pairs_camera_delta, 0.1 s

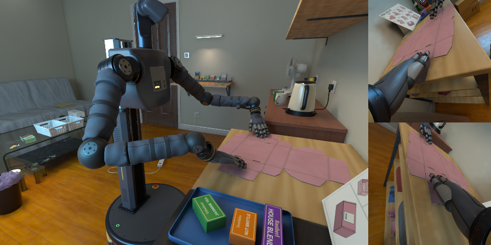R 145 209 749, 14 92 37, 86 -30 41, 30, tips 55 104 74, 27 143 97, 4 155 100, -17 145 98, -39 122 87. L 420 81 1134, 0 99 17, 8 -17 98, 31, tips 55 -104 74, 26 -143 97, 5 -155 100, -17 -145 97, -40 -121 87. Base. Camera 1154, -1 -95 -31

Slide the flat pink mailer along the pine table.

R: position x=-8 y=+8 z=+1 rotation rx=-0.2 ry=-0.6 rz=+0.3 grip=-1 thumb thumb_x=+0 thumb_y=+0 thumb_z=+0 index index_x=+0 index_y=+0 index_z=+0 middle middle_x=+0 middle_y=-1 middle_z=+1 ring ring_x=+0 ring_y=+0 ring_z=+0 little little_x=+0 little_y=+2 little_z=-2 | L: position x=-10 y=+7 z=+1 rotation rx=+0.2 ry=+0.0 rz=+0.0 grip=-1 thumb thumb_x=+0 thumb_y=+1 thumb_z=+0 index index_x=+0 index_y=+0 index_z=+0 middle middle_x=+0 middle_y=+2 middle_z=+2 ring ring_x=+0 ring_y=+0 ring_z=+0 little little_x=+0 little_y=-2 little_z=-2 | base forward=+0 left=+0 turn_left=+0.0
